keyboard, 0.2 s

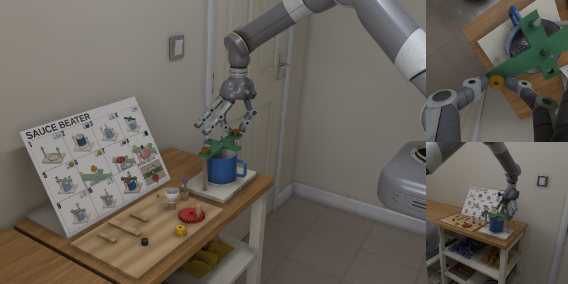R 89 496 1355, 0 100 0, -91 0 -41, 26, tips 0 -26 176, 30 122 159, 0 23 178, -30 125 157. Camera 669, 1 38 93, 100 -3 0

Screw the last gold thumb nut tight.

> d1 f1 w1 e7 x17 thumb 0 9 -4 index 0 -7 6 middle 0 -14 -6 ring 0 -8 7
